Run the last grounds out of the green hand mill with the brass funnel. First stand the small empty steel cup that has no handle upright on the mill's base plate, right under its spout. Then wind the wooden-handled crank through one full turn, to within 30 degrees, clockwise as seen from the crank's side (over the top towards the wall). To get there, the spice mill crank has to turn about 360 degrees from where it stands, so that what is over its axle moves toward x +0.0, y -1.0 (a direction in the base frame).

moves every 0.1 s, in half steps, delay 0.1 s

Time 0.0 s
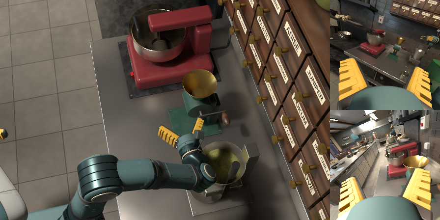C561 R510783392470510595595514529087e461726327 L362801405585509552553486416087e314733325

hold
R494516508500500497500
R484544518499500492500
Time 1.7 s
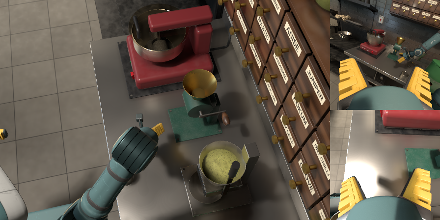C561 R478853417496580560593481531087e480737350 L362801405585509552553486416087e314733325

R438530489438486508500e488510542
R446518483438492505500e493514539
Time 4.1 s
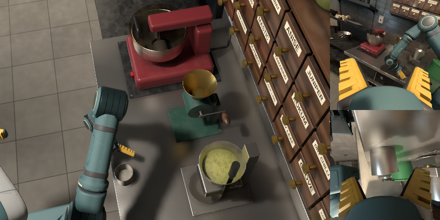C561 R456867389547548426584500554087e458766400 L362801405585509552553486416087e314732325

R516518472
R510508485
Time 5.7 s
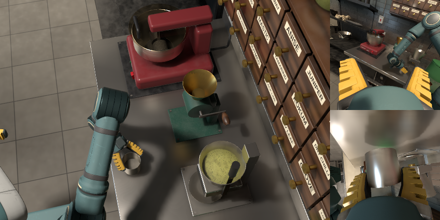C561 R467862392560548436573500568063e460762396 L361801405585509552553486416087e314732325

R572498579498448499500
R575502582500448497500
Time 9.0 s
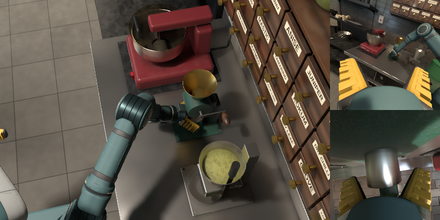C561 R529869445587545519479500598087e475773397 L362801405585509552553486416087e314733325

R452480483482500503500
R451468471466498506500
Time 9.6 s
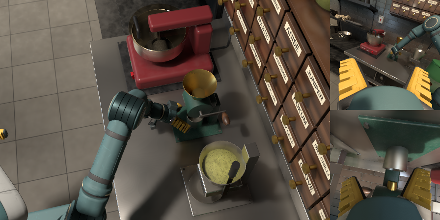C561 R519859436583556502473536589087e471762392 L362801405585509552553486416087e314733325

R512460452444482505477
R521462457446476502500
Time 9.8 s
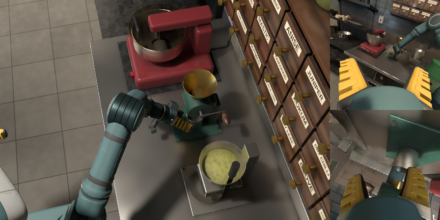C561 R519856432582557497469550581076e471757388 L361801405585509552553486416087e314733325

R525462461449470498490
R526466467453466494500
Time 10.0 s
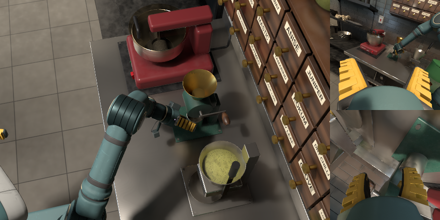C561 R522851426582556492460567562061e472754384 L362801405585509552553486416087e314733325

R527470471455464491496
R528474476456462487500
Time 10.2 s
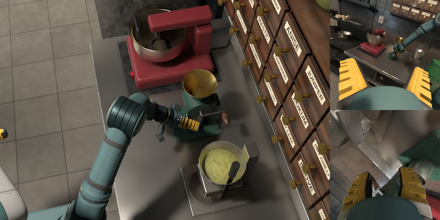C561 R524848423584554493455575548057e472751381 L362801405585509552553486416087e314733325

R528476479457460482500
R526482485460460479500
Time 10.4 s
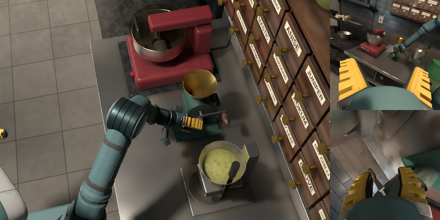C561 R527845420587549497454584529054e473749379 L362801405585509552553486416087e314733325

R526488488463462476500e510502495
R528492492464464472500
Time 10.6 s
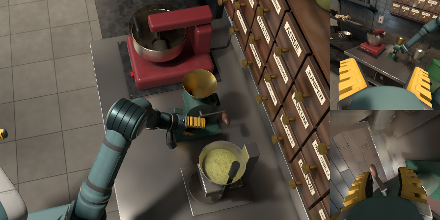C561 R531843418591541505459591504054e473749378 L361801405585509552553486416087e314733325

R529496496468466467500
R534498500471468460500
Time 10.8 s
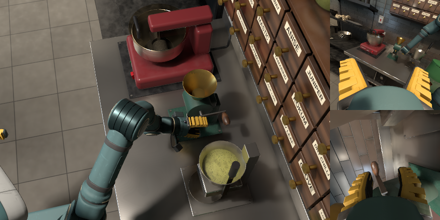C561 R534842417594532513470594487054e474749378 L362801405585509552553486416087e314733325

R536502504478470455500
R539504507485472450500
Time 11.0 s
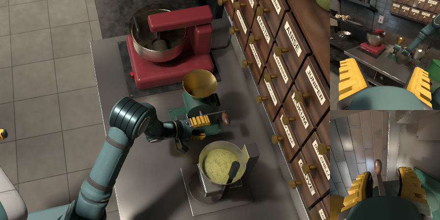C561 R538842417596519521487596475054e475752381 L361801405585509552553486416087e314733325

R541506511492476448500
R541506514495482444500
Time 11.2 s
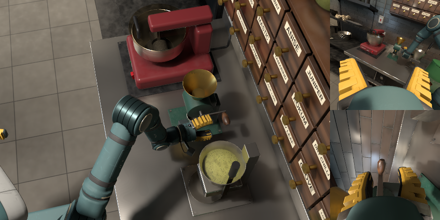C561 R542842418595502530507595470054e476758386 L362801405585509552553486416087e314733325

R538504517500488445500
R531502513500494453500
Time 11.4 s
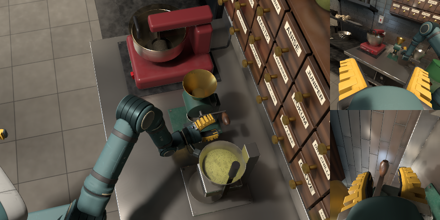C561 R546843420592483536529591469054e477768393 L361801405585509552553486416087e314733325

R523500509500500466500e515558523
R513498503500502482500
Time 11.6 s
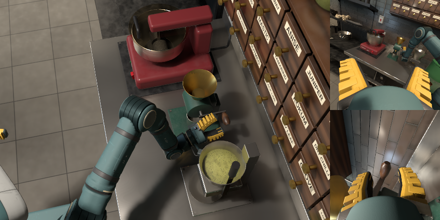C561 R549843422587469538543585470054e478777397 L362801405585509552553486416087e314733325

R504498501500502494500
hold
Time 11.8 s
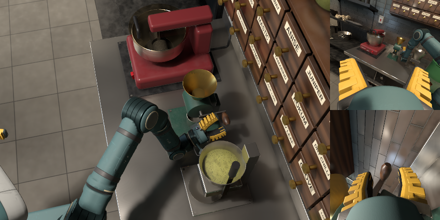C561 R551843422586464537547583470054e480781399 L362801405585509552553486416087e314732325

hold
R519494508502498494500
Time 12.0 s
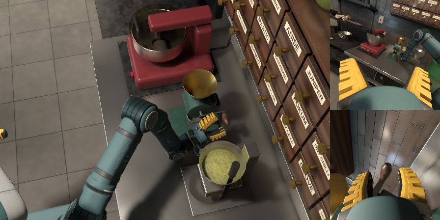C561 R550843422586464537547583469054e480781399 L361801405585509552553486416087e314732325

R538486517505496488500
R551480520503496487500
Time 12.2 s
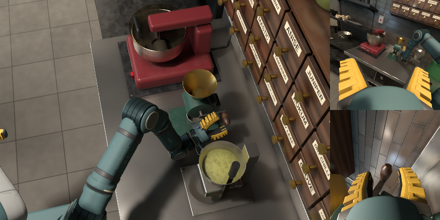C561 R553842423585462537550582471054e480782399 L361801405585509552553486416087e314732325

R550476519501496490460
R545476515497496495460
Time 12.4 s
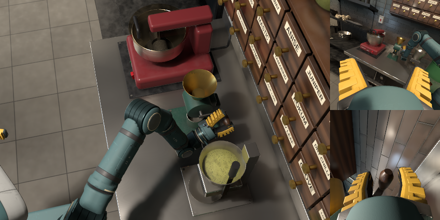C561 R559840425582457538554579472054e482784399 L362801405585509552553486416087e314732325

R538480511493496499460
R522490505
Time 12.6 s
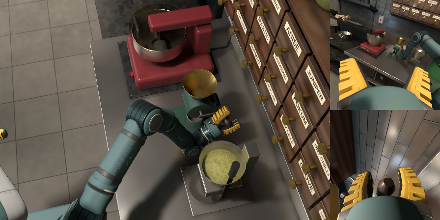C561 R563837427581457540556578472054e483785398 L361801405585509552553486416087e314732325

R510502501500500503464
R501526498504504508500
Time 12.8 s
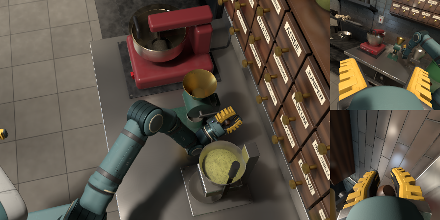C561 R565836427581457541556578471017e484784398 L362801405585509552553486416087e314732325

R498548499506508518500
R490566497509508526500
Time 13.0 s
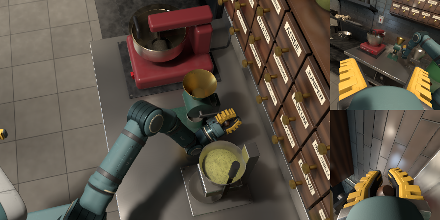C561 R565838427582459539553580472014e484785398 L361801405585509552553486416087e314732325

R478570495512506532500
R465568491516504534500
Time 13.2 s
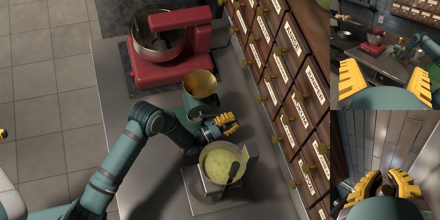C561 R564847427588468535542587474014e484787398 L362801405585509552553486416087e314732325

R455560491517502533500e501492496
R442548488517500530500
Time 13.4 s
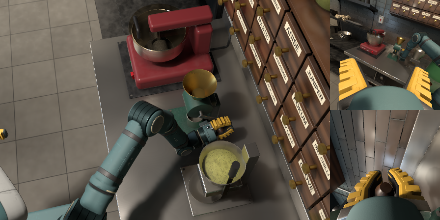C561 R560854426592477532530593479014e484787398 L361801405585509552553486416087e314732325

R431540483516500527500
R421522482516498521500
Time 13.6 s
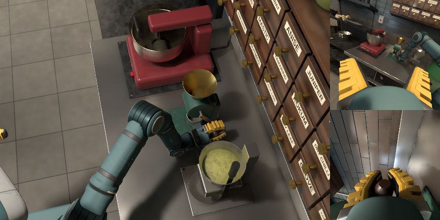C561 R553859424594486531520597485014e484786398 L362801405585509552553486416087e314733325

R416504481514496514500
R419480481515498510500
